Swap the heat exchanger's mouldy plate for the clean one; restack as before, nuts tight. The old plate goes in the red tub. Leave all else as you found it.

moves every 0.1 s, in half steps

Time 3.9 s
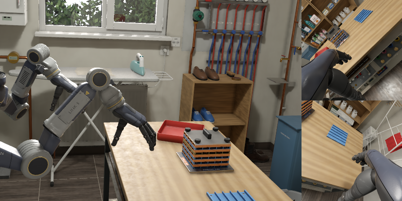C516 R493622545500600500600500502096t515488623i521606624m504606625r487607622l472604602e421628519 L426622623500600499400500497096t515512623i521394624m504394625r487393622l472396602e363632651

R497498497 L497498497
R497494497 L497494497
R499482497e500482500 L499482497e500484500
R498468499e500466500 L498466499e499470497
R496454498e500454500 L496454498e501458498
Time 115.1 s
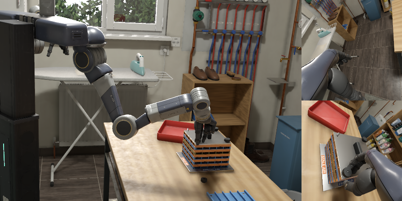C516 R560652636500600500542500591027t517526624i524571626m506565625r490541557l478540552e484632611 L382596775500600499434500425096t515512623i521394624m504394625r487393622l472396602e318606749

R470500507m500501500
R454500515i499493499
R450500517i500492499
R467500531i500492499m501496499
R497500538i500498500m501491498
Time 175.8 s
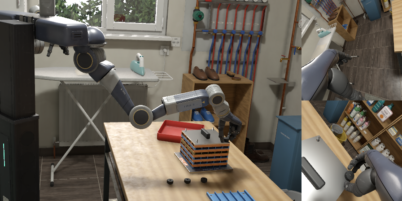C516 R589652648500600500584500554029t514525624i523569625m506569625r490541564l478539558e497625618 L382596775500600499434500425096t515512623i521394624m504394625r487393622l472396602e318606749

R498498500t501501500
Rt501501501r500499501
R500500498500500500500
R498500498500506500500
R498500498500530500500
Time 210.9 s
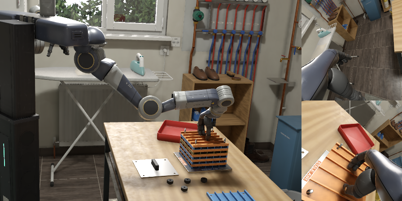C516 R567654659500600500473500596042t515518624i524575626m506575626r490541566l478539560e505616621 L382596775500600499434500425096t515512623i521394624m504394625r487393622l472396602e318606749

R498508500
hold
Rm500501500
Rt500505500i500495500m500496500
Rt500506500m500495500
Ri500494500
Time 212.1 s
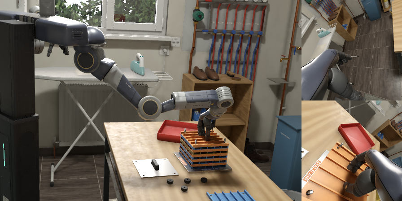C516 R567655659500600500473500596030t515522625i524568626m506568625r490541565l479539559e505616621 L382596775500600499434500425096t515512623i521394624m504394625r487393622l472396602e318606749

Ri499493498m500494498l501500497
R498502498m500493498r500500497l501500497
R498500498i499492498r500500497
R498496498
R498486498r500500497l500500498
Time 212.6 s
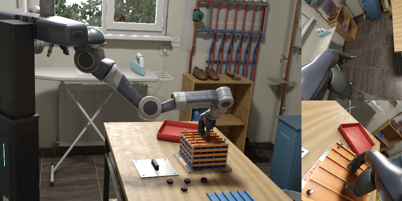C516 R567655659500600500473500596029t515524624i524568625m507568625r490541561l479540555e505616621 L382596775500600499434500425096t515512623i521394624m504394625r487393622l472396602e318606749

R498472498
R498460498
R498458498r500501497l500501498
R496466498
R496476498
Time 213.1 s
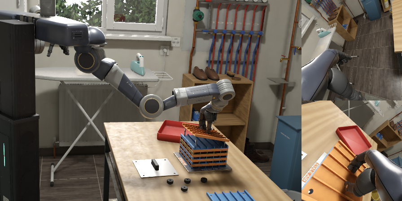C516 R568647659500600500474500596028t514525624i524569626m507567625r490541557l479540552e506614621 L382596775500600499434500425096t515512623i521394624m504394625r487393622l472396602e318606749

hold
R496494498t502513497i499493499m499492497r499501499l500501499
hold
hold
R486496504
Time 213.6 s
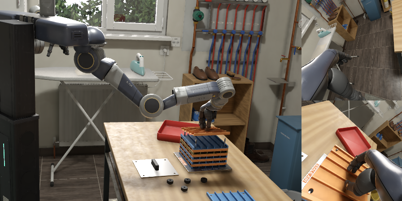C516 R567645659500600500474500596024t514527624i523565625m506568626r490542556l478541551e506613621 L382596775500600499434500425096t515512623i521394624m504394625r487393622l472396602e318606749

R466492509
R434490518e464546491
R403492530502500502500t502508498i500496499m500496499r500501500e446562489
R383496537t501504499m500497500e437560478
R373498539502500504500t499492504i501502502m501502503r500498510l501498509e435550464
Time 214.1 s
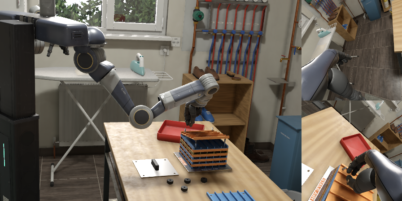C516 R548644665500600500474500596003t516540621i522557624m506559623r490543556l478542551e495626617 L382596775500600499434500425096t515512623i521394624m504394625r487393622l472396602e318606749

R371500541t499494504i501501502m500500503e437538454
R395500533502500506500t499496503i501500502m500499502e453524463
R446500517t500504500i501495500m500495500e478508483
Rt500506500i500494500m500494500
Rt500505500i500494500m500495500
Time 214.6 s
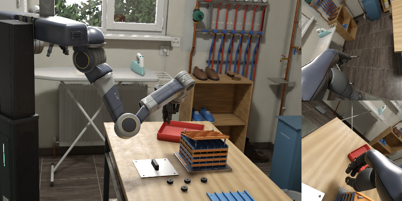C516 R527644671497600501474498597003t515537624i524555626m506556625r490540566l479539560e485632610 L382596775500600499434500425096t515512623i521394624m504394625r487393622l472396602e318606749

Rt500504500i500495500m500495500
Ri500498499m500499499
Rt500505498i499496498m500497498r500500499l500500499
R508498496498500498500t500501499i500501499m500502499
R524496493496500498500t500490500i502512501m500512501r501500500
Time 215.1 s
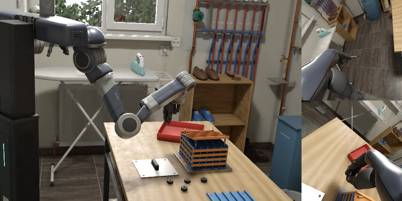C516 R528644671497600500474499597000t515542624i524551625m506552624r490540565l479539559e486631610 L382596775500600499434500425096t515512623i521394624m504394625r487393622l472396602e318606749

R550494487492500498500t500479501i501519501m500519501r500500501
R578494482488500496500t500478501i499520501m500521501r500500501
R599492476486500494500i499514500m500513500
R609490473484500492500
R603490475484500492500
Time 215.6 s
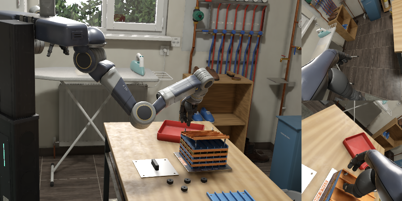C516 R550642666501599489474511596040t515519625i524574626m506575625r490540566l479539559e500618612 L382596775500600499434500425096t515512623i521394624m504394625r487393622l472396602e318606749

R593492478486500492500
R568494482490500494500
R540498487492500496500
R518500492496500496500
hold
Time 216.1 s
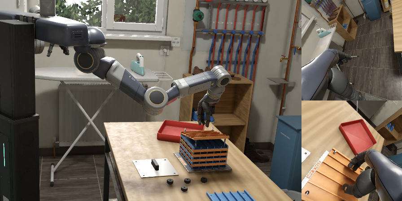C516 R567641662505598481474520595042t515518625i524575626m506575625r490540566l479539559e509607616 L382596775500600499434500425096t515512623i521394624m504394625r487393622l472396602e318606749

hold
hold
R498508498
R498518496e498502496
R498530492
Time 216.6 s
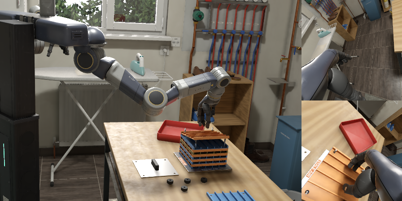C516 R567643662506598481474520595042t515518625i524575626m506575625r490540566l479539559e509607615 L382596775500600499434500425096t515512623i521394624m504394625r487393622l472396602e318606749

R500536490
R500534492
R498524492
R498516494
R498510496
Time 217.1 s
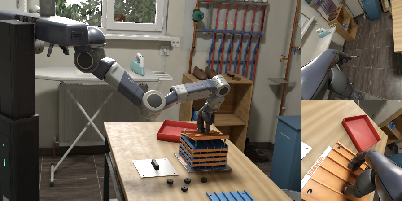C516 R567651660506598481474520595042t515518625i524575626m506575625r490540566l479539559e507610615 L382596775500600499434500425096t515512623i521394624m504394625r487393622l472396602e318606749

hold
hold
R500504498t500506500i500495500m500496500
Rt500507500i500494500m500495500
Rm500495500
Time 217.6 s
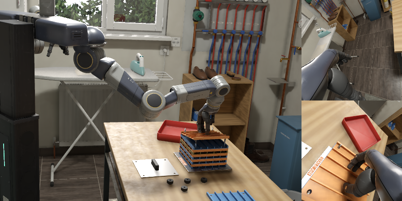C516 R567651660506598481474520595035t515521625i524571626m506571625r490540566l479539559e507610615 L382596775500600499434500425096t515512623i521394624m504394625r487393622l472396602e318606749

Rt500506500i500493500m500495500
Rt500506500i500498500m500495500
Rt500503500m500499500
Rt500507498i499496499m500498499r500500499
Rt501512497i499493498m500496498r500500497l500500498
Rt501517495i499490497m500493497
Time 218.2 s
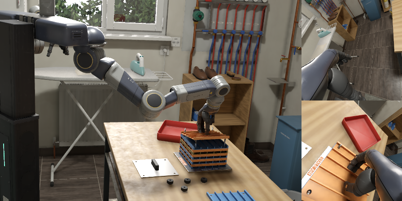C516 R567651660506598481474520595030t515524625i524569626m506569625r490540564l478539558e507610615 L382596775500600499434500425096t515512623i521394624m504394625r487393622l472396602e318606749

R500502496502500502500t501516496r500500497l501500497
R498498496504500502500m500493498r500500497
R498494496506500502500l501501498
R500490494508500502500r500500497l501501498
R500484494510500502500
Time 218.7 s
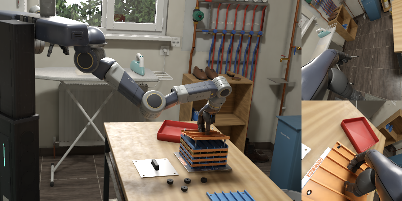C516 R567650660504599486474515595029t515524624i525568625m507569625r490540560l479540555e507610615 L382596775500600499434500425096t515512623i521394624m504394625r487393622l472396602e318606749

R498482494512500502500i498491498r500501497l500500498
R498482494512500502500
R498482496512500502500r500501497l500500498
R500484496512500502500
R500486496512500502500
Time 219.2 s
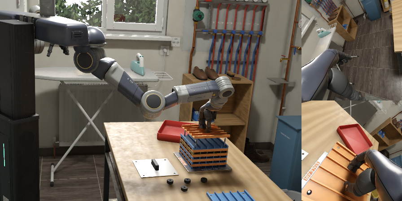C516 R568646659501600497474503597029t515524624i524568626m507569625r490541557l479540552e507610614 L382596775500600499434500425096t515512623i521394624m504394625r487393622l472396602e318606749

R498490498508500502500t502515497r500501499l500501499
R498492498504500502500
hold
Rt502516496r499501499
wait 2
R482494504
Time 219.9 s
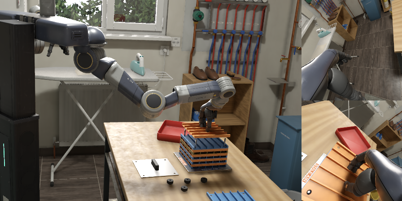C516 R568645659500600500474500597029t515524625i524568626m507568625r490542556l478541551e507609613 L382596775500600499434500425096t515512623i521394624m504394625r487393622l472396602e318606749

R464492511
R433492520
R403494530e448560481
R383496537e436566484
R373498541502500500500e432566496
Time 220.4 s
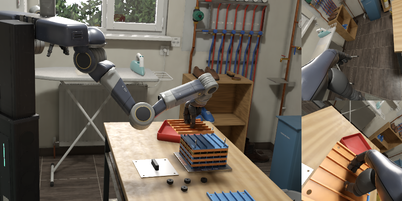C516 R548644665501600500474501597029t515524625i524568626m507568625r490542556l478541551e496622609 L382596775500600499434500425096t515512623i521394624m504394625r487393622l472396602e318606749

R371498543e430562504
R371502541
R377510539
R383524537
R397550533
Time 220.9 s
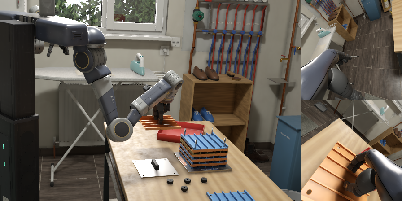C516 R514646676501600500474500597029t515524625i524568626m507568625r490542556l478541551e475638613 L382596775500600499434500425096t515512623i521394624m504394625r487393622l472396602e318606749

R411578528
R425594522
R433600520
R448594517
R460584513500498500500
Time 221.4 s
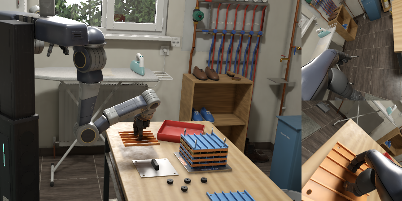C516 R494671682500600500474500597029t515524625i524568626m507568625r490542556l478541551e440647631 L382596775500600499434500425096t515512623i521394624m504394625r487393622l472396602e318606749

R476564505
R490544500
R498526498e486496518
R502516498t501512497i500493499m499494498e492498512
R500506498t500505499i500497499m500498499e498500504
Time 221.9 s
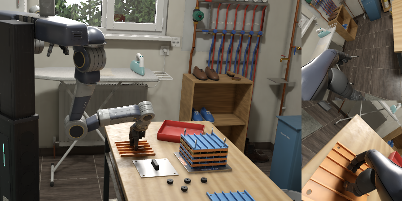C516 R491682683501600500474500596029t515524625i524568626m507568625r490542556l478541551e431646639 L382596775500600499434500425096t515512623i521394624m504394625r487393622l472396602e318606749

Rt500499500i500501500m500501500e500500498
Rt500498500i499502500m500502500
Rt500497500i499503500m500503500
Rt500496500i500504500m500504500
Ri500504500
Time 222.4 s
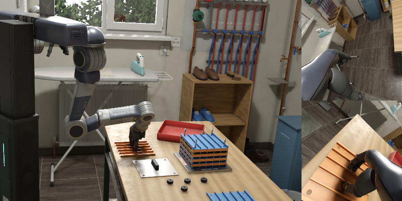C516 R491682683501600500474500596036t515521625i523571626m507572625r490542556l478541551e430646639 L382596775500600499434500425096t515512623i521394624m504394625r487393622l472396602e318606749

R500500498
hold
hold
R500488498t500499500i500502500m500502500r500500503l500499502
R504472496500502500500i500503500r500499504l501498505
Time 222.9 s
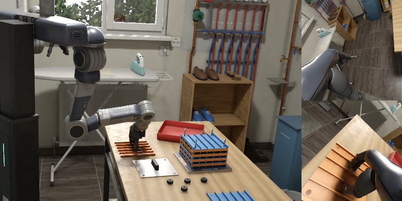C516 R491681683501600500474500596041t515518625i524575626m507575625r490542557l478541552e431646639 L382596775500600499434500425096t515512623i521394624m504394625r487393622l472396602e318606749

R518452490500512500500i500502500r500498507l500499504
R538432485500522500500
R561420477500536500500i500499500r500500504l500500502
R579416470502548500500r500500502
R589416468502552500500r500500502e592492436
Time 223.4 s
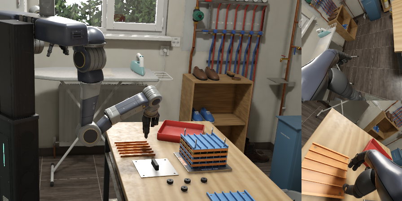C516 R506661678501600500504500600042t515518625i524575626m507576625r490541564l478540557e446647626 L382596775500600499434500425096t515512623i521394624m504394625r487393622l472396602e318606749

R593418466500556500500r500500502l500500502
R597426466500558500500r500500502
R603440465502562500500
R609462463502566500500l501500501
R615480459500570500500
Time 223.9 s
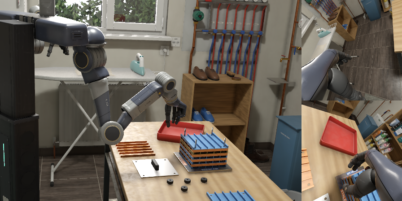C516 R535646670500600500558500581042t515518625i524575626m507576625r490540566l478540559e469641615 L382596775500600499434500425096t515512623i521394624m504394625r487393622l472396602e318606749

R621490457500574500500e552476489
R621496457500574498500l500499501e552474493
R611502459500568498500e550476501
R595504464500558498500e544478507
R565504476500540498500
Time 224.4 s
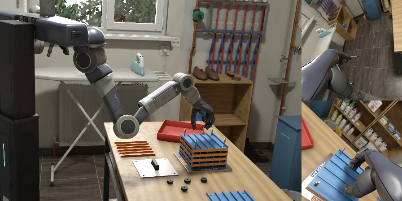C516 R564645660499600500594500534042t515518625i524575626m507576625r490540566l478539560e483634615 L382596775500600499434500425096t515512623i521394624m504394625r487393622l472396602e318606749

R534506485500524498500
R512506492
R502502496
hold
hold
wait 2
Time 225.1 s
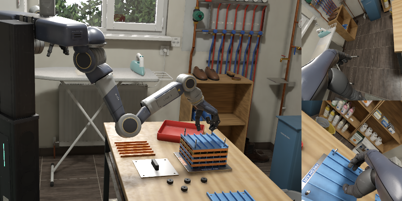C516 R567646659500600500596500527042t515518625i524575626m507576625r490540566l478539560e485633616 L382596775500600499434500425096t515512623i521394624m504394625r487393622l472396602e318606749

R498510498
R498520498
R498536498
R498546498
R498542498500502500500
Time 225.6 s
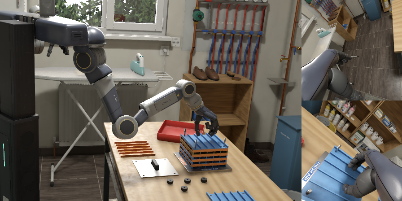C516 R567653659500600500596500527042t515518625i524575626m507576625r490540566l478539560e482636616 L382596775500600499434500425096t515512623i521394624m504394625r487393622l472396602e318606749

R498532500
R498520500
R498512498
hold
R498504498t500501500
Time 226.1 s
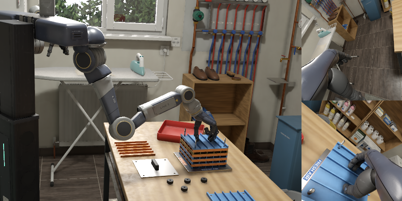C516 R567658659500600500596500526042t515518624i524575626m507576625r490540566l478539560e479637617 L382596775500600499434500425096t515512623i521394624m504394625r487393622l472396602e318606749

Rt500504500i500495500m500496500
Rt500505500i500494500m500495500
R500504498m500495500
Rt500506500i500494500m500495500
Ri500494500m500495500
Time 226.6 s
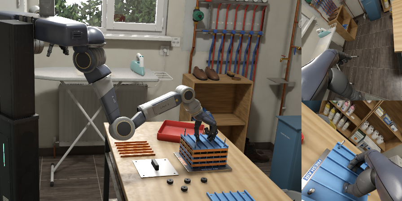C516 R567658659500600500596500526034t515521625i524570626m507570625r490540566l478539560e480637617 L382596775500600499434500425096t515512623i521394624m504394625r487393622l472396602e318606749

Rt500506500i500498500m500498500
Rt500502499i500497499
Rt500508499i499495499m499497499r500500499l501500499
Rt501512497i499492498m499494498r500500497l501500497
Rt501516496i499491497m499492497
Rr500500497
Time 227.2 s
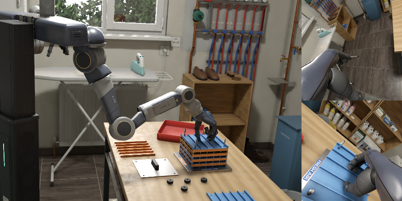C516 R567658659500600500596500526029t515524624i524568626m506568625r490540564l479539558e480637617 L382596775500600499434500425096t515512623i521394624m504394625r487393622l472396602e318606749

R498500498i499491498r500500497l501501497
R498494498
R498480498i499490498m500492498r500500497
R498464498r500500497l500500498
R498452498e522484491
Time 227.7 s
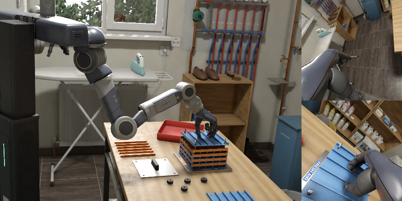C516 R567653659500600500596500526029t515524624i524568626m506568625r490540560l479540554e481636617 L382596775500600499434500425096t515512623i521394624m504394625r487393622l472396602e318606749

R498450498r500501497l500500498
R498460498
R498472500
R498484500r500501498l500501499
hold
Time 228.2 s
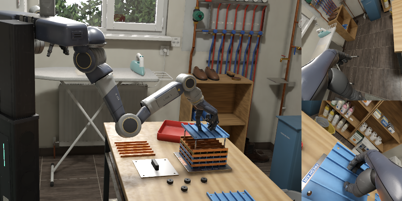C516 R567645659500600500596500526029t515523624i524567626m506568626r490541557l478540552e485633616 L382596775500600499434500425096t515512623i521394624m504394625r487393622l472396602e318606749

hold
Rr500502499l500501499
hold
Re498504512
Re495510526
Re493512534
Re493512534
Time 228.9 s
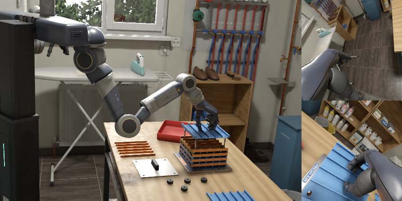C516 R567645659500600500596500526029t515523624i524567626m506568626r490543556l478542551e484635620 L382596775500600499434500425096t515512623i521394624m504394625r487393622l472396602e318606749

R496498498e493510532
R486494502e492508520
R470490507
R440490519
R409492530498500500500
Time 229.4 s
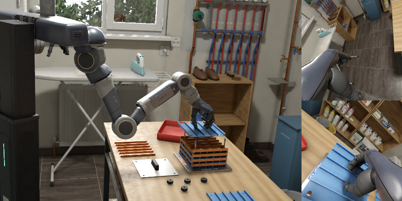C516 R561644661500600500596500526029t515523624i524567626m506568626r490543556l478542551e480638625 L382596775500600499434500425096t515512623i521394624m504394625r487393622l472396602e318606749

R389494537
R377498541
R371500543500500500500
R373500541
R377506539
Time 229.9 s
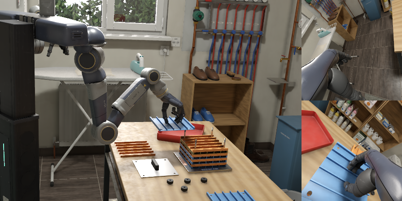C516 R528644672501600500597499526029t515523624i524567626m506568626r490543556l478542551e459646629 L382596775500600499434500425096t515512623i521394624m504394625r487393622l472396602e318606749

R383520539
R393546535
R407570530
R419588524500500500500
R429598522e364462483
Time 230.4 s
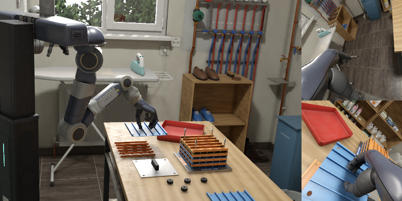C516 R501658681501600499597499526029t515523624i524567626m506568626r490543556l478542551e425645627 L382596775500600499434500425096t515512623i521394624m504394625r487393622l472396602e318606749

R444596517e407464478
R462582511e451476473
R480560504500500500500e479486479
R494542500e488492492
R500524498
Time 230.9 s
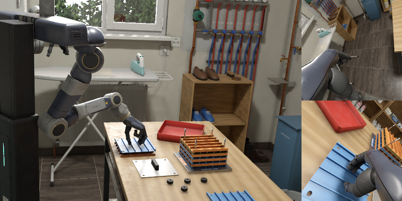C516 R492678684501600499597499526029t515523624i524567626m506568626r490543556l478542551e411639622 L382596775500600499433500425096t515512623i521394624m504394625r487393622l472396602e318606749

R500514496t501512498i499493499m500494498
Rt500504499i500498499m500498499
Rt500499500i500501500m500501500
R500500498t500498500i500502500m500502500
Rt500497500i500503500m500503500
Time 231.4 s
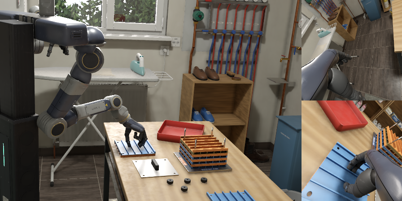C516 R492680684501600499597499526033t515521624i524569626m506569626r490543556l478542551e411638622 L382596775500600499434500425096t515512623i521394624m504394625r487393622l472396602e318606749

Rt500496500i500504500m500504500
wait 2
Rt500498500
Rt500499500
hold
Rt500501500
hold
R500498498t500499500i500504500m500503500r500499502l500499501
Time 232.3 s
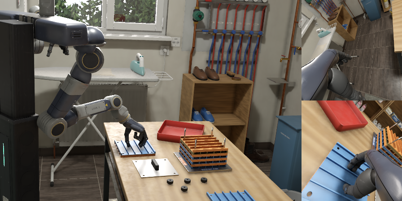C516 R492680684501600499597499526040t514518624i524572626m506573626r490543556l478542551e411638622 L382596775500600499434500425096t515512623i521394624m504394625r487393622l472396602e318606749

R500488498i500503500r500496504l501498505
R504474496500498500500t501500500r500499505l500499504
R520454491500488500500r500499503l501498504
R538436483500478500500r499501505l500499504
R561426475500464502500t500501500i499500500l501499504
